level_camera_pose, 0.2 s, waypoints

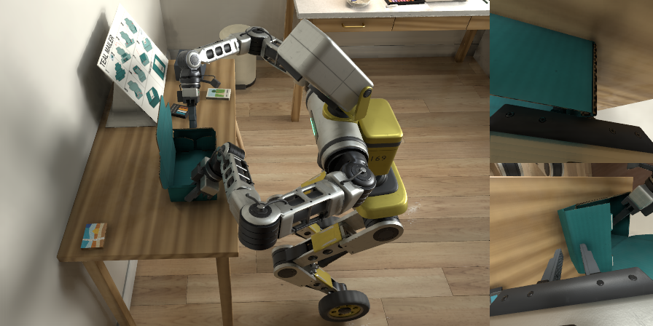R -174 900 1007, 3 81 -58, 5 -58 -81, 33. L -169 959 758, -62 78 -3, 6 1 -100, 14. Base. Camera 985, 0 73 68, 100 0 0
R457725502503581442505442419033 L458740439438578497506501400014 B500500500

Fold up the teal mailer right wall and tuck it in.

R456726500504580441505441420047 L458741439437577497506501400014
